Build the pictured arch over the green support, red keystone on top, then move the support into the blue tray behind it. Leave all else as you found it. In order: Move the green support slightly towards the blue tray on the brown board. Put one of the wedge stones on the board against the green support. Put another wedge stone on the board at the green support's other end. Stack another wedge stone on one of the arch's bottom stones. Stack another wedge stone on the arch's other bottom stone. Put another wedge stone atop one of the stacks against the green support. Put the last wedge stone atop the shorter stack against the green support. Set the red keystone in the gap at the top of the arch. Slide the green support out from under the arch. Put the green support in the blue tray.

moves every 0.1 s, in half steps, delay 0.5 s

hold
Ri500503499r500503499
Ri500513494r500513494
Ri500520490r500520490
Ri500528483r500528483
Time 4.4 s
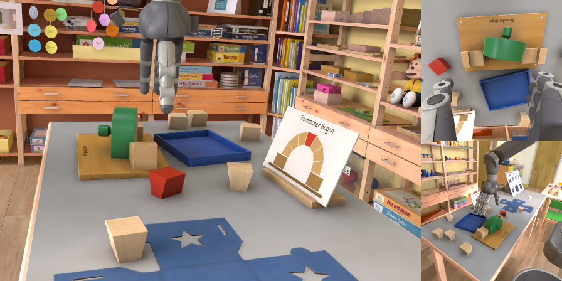C516 R478540468500600500481500598152t500408676i530590678m500590678r470590678e400424429

Ri500521485r500521485
Ri500511491r500511491
Ri500505496r500505496
hold
Rt500501500i500507494m500499500r500507494
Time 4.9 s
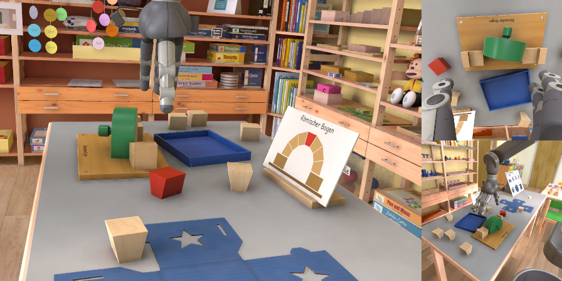C516 R478540468500600500481500598152t500408676i530606671m500590678r470606671e400424429

R497492500500504500500t500509500m500491500
R493478502500510500500t500512500m500488500
R487474502500518500500t500511499m500489499
R484482502500528500500t500509499m500490499
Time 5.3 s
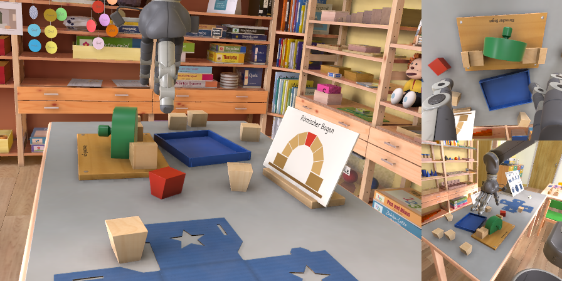C516 R478540468500600500481500598152t500407676i530619662m500590678r470619662e400424429

R486488503500534500500t500507500m500489500
R485492504500536500500t500507500m500488500
R483494503500536500500t500507500m500488500
R483494503500536500500t500507500m500488500
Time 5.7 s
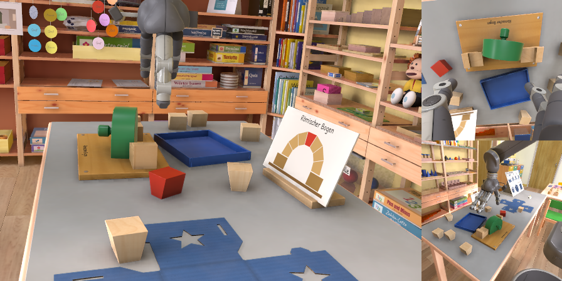C516 R477537469500600500487500599139t500417677i530624657m500579679r470624657e398424429

R484496502500536500500t500508500m500488500
R483498503500536503500t500508499m500488500
R483498503500536503500t500509500m500495500
R483500503500534500500t500509500m500495500
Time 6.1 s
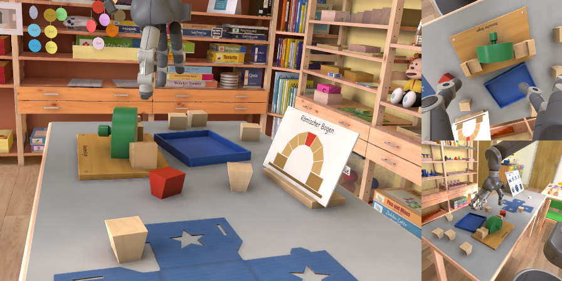C516 R473535469500600500513500599117t500426676i530625657m500566678r470625657e394422430

R483500503500534500500t500510500
R483502503500536500500t500510500m500497500
R484504502500536500500t500510500
R484504502500536500500t500500499i500499500m500493500r500499500
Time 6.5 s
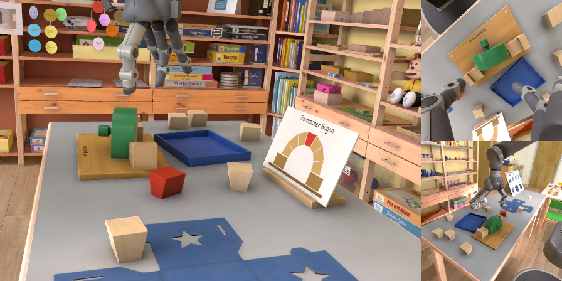C516 R470534470500600500541500591094t500434676i530625657m500552678r470625657e391421430

R485504504500534500500t500507500i500496503m500483498r500496503
R485506504500534500500t500502500i500500499m500497500r500500499
R486508503500536500500t500503500i500502498m500506500r500502498
R487508502500536500500i500503498r500503498
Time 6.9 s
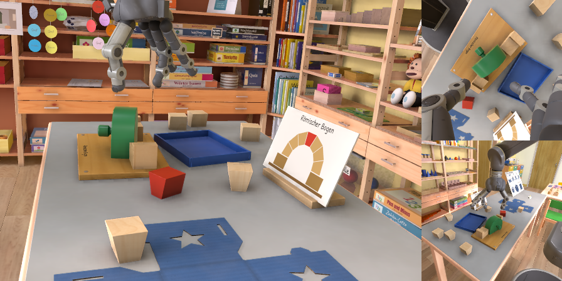C516 R466534470500600500564500577080t500445676i530625657m500549678r470625657e388421431

R487510502500534500500
R489512503500536500500
R492514503500536500500
R494516500500534500500
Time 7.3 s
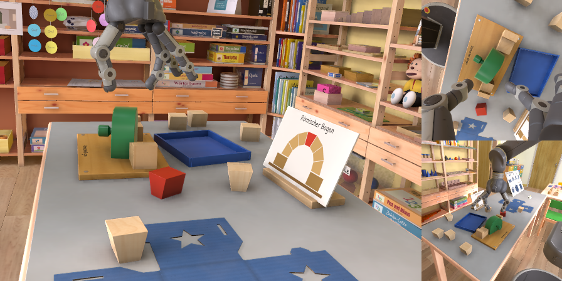C516 R463535471500600500583500556067t500449676i530622658m500540678r470622658e385420431

R496514499500530500500
R497510500500524500500
R499506501500514500500
hold
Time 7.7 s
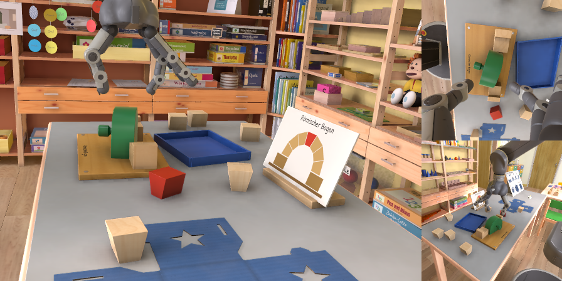C516 R460538472500600500595500530074t500450676i530625657m500547678r470625657e384420431

hold
R500502500t500501500m500499500
R500518503t500505500m500495500
R501536504
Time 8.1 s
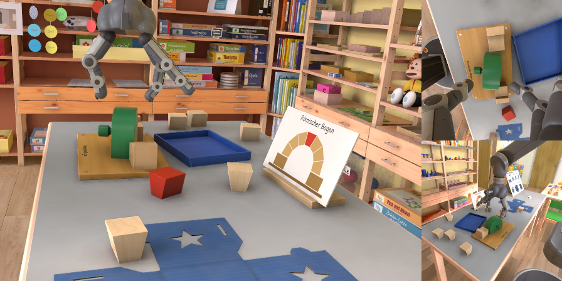C516 R459541472500600500600500510074t500450676i530625657m500547678r470625657e385420432

R500544503500498500500t500505500m500495500
R499544501t500505500m500495500
R499536501501498499500t500505500m500495500
R501526501t500505500m500495500
R500512500t500505500m500495500
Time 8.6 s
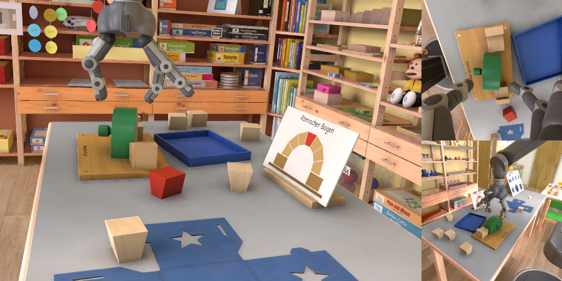C516 R459542472500600500600500509072t500451676i530625657m500546678r470625657e386420432

Rt500505500m500495500
Rt500505500m500495500
Rt500505500m500495500
Rt500505500m500496500
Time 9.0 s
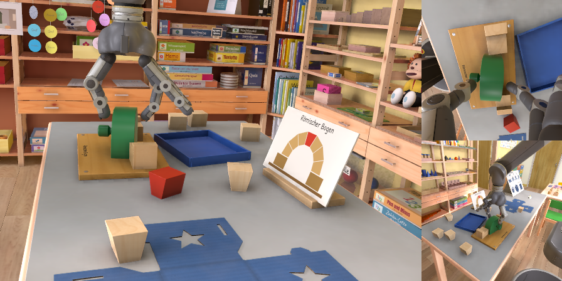C516 R459552473500600500599500510060t500457676i530625657m500540678r470625657e392422433

Rt500505500m500496500
Rt500502500m500496500
Rt500504499m500494499
Rt500512496i500496503m500481494r500496503
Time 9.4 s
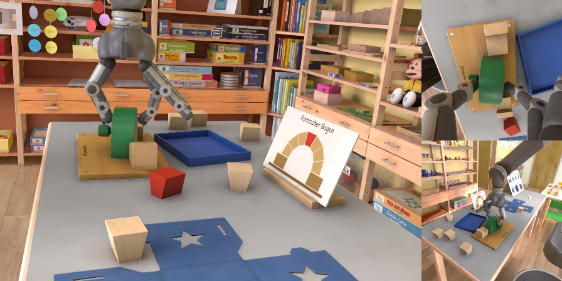C516 R459553473500600500599500510049t500462676i530625657m500534678r470625657e393422434

Rt500521493i500492506m500470488r500492506
R500496500t500522492i500492506m500468487r500492506
R500478500500496500500t500523493i500492506m500467487r500492506
R500456500500492500500t500522493i500492506r500492506
R506432503500482500500i500492505r500492505
R517424505500472500500i500492505r500492505
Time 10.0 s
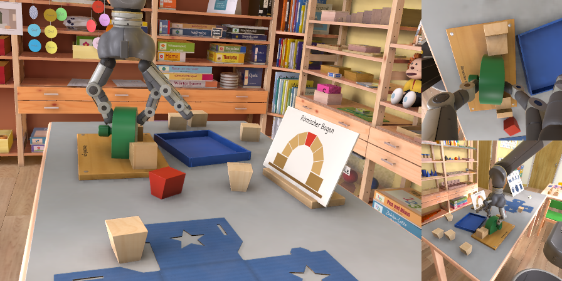C516 R459553473500600500599500510040t500466676i530624658m500530678r470624658e393422434

R527462507500478500500i500492505r500492505
R527510507500490500500i500492505r500492505
R517520505i500492505r500492505
R504506501i500492504r500492504
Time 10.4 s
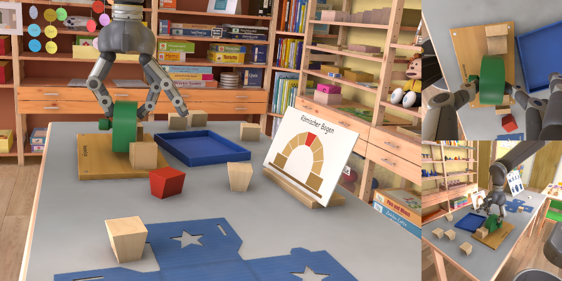C516 R459549473500600500599500514038t500468675i530613666m500529677r470613666e390421433

R500498500500500500500
hold
hold
R500518500499500499500t500520494i500498501m500469489r500498501
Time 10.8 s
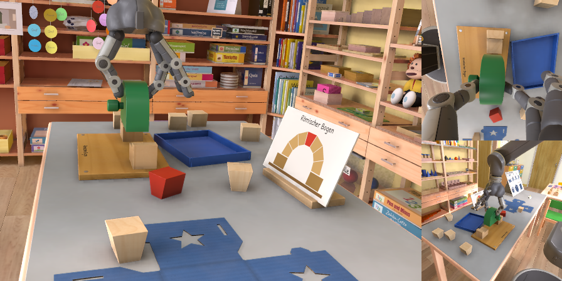C516 R464541474501600500596499528038t500468675i530604672m500529677r470604672e389421432

R500536500t500518495m500472490
R499540501t500517495m500474491
R499534501499498499500t500516496m500475492
R500526500t500515496m500477492
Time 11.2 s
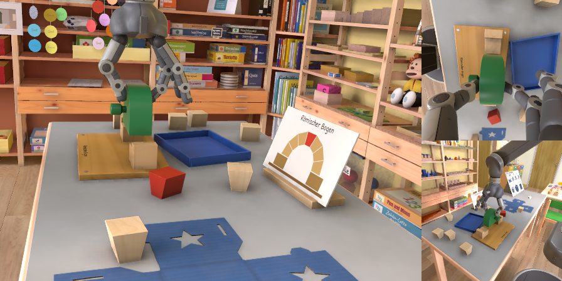C516 R465542474500600500596500528038t500468675i530596676m500529677r470596676e391422433

R500518500m500477493
R499510499t500514496m500478493
R499506499
R500504500
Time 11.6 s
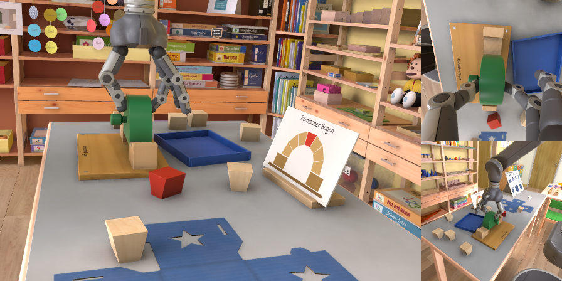C516 R465548475500600500596500528039t500467675i530595676m500529677r470595676e394423434

hold
Rm500479493
hold
Rt500510497m500484495
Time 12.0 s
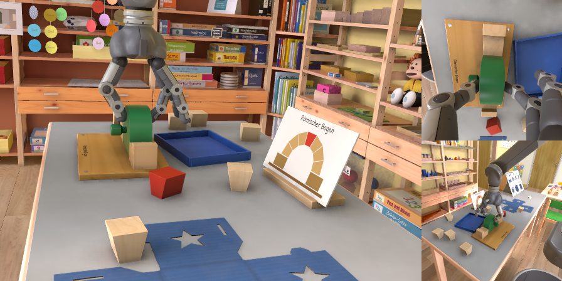C516 R465553475501600499596499529039t500467675i530594676m500530678r470594676e397424435

Rt500503499m500494499
R499500499t500499500m500501500
Rt500498500m500502500
R500498500t500497500m500503500
